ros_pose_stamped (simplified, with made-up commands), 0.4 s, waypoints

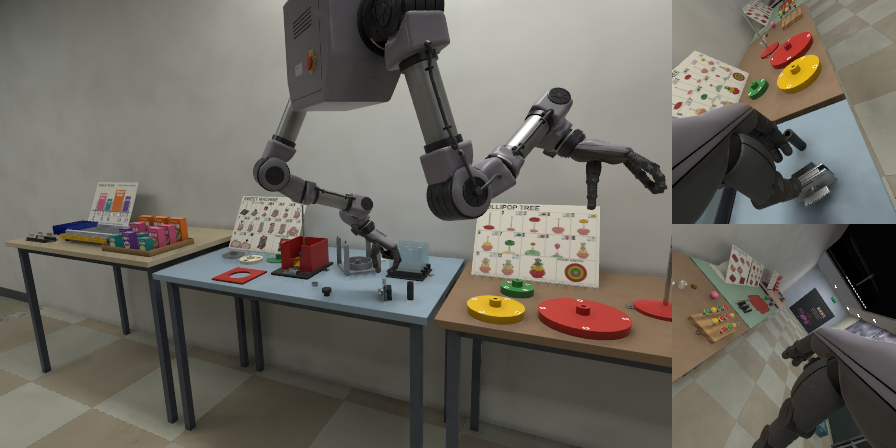R 480 -354 394, 5 -39 -92, 70 -64 31, 96, tips 15 -12 123, 26 105 124, 5 106 125, -16 106 122, -40 102 103. L 248 242 107, 0 1 -100, -88 47 0, 29, tips 15 -25 125, 22 -69 125, 5 -69 125, -11 -40 66, -27 -38 60. Base. Camera -394 -886 524, 38 91 -20, 92 -39 -4
right_pose: {position: {x: 0.4800, y: -0.3537, z: 0.3936}, orientation: {x: 0.905, y: 0.376, z: -0.053, w: 0.191}}
right_gripper: {position: 0.0960}
right_thumb: {thumb_x: 0.0150, thumb_y: -0.0121, thumb_z: 0.1231}
right_index: {index_x: 0.0259, index_y: 0.1054, index_z: 0.1244}
right_middle: {middle_x: 0.0050, middle_y: 0.1063, middle_z: 0.1253}
right_ring: {ring_x: -0.0161, ring_y: 0.1062, ring_z: 0.1217}
right_little: {little_x: -0.0397, little_y: 0.1020, little_z: 0.1032}
left_pose: {position: {x: 0.2478, y: 0.2421, z: 0.1066}, orientation: {x: -0.514, y: 0.858, z: 0.002, w: 0.002}}
left_gripper: {position: 0.0291}
left_thumb: {thumb_x: 0.0153, thumb_y: -0.0247, thumb_z: 0.1245}
left_index: {index_x: 0.0224, index_y: -0.0688, index_z: 0.1254}
left_middle: {middle_x: 0.0050, middle_y: -0.0689, middle_z: 0.1253}
left_ring: {ring_x: -0.0113, ring_y: -0.0400, ring_z: 0.0657}
left_little: {little_x: -0.0270, little_y: -0.0376, little_z: 0.0596}
base: {forward: 0.0000, left: 0.0000, turn_left: 0.000}

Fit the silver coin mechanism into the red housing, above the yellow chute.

right_pose: {position: {x: 0.4799, y: -0.3536, z: 0.3935}, orientation: {x: 0.905, y: 0.376, z: -0.053, w: 0.191}}
right_thumb: {thumb_x: 0.0150, thumb_y: -0.0120, thumb_z: 0.1231}
left_pose: {position: {x: 0.2470, y: 0.2461, z: 0.0572}, orientation: {x: -0.514, y: 0.858, z: 0.002, w: 0.002}}
left_gripper: {position: 0.0294}
left_thumb: {thumb_x: 0.0154, thumb_y: -0.0246, thumb_z: 0.1245}
left_index: {index_x: 0.0224, index_y: -0.0690, index_z: 0.1254}
left_middle: {middle_x: 0.0050, middle_y: -0.0694, middle_z: 0.1250}
left_ring: {ring_x: -0.0113, ring_y: -0.0400, ring_z: 0.0652}
left_little: {little_x: -0.0271, little_y: -0.0369, little_z: 0.0592}
base: {forward: 0.0000, left: -0.0001, turn_left: 0.000}
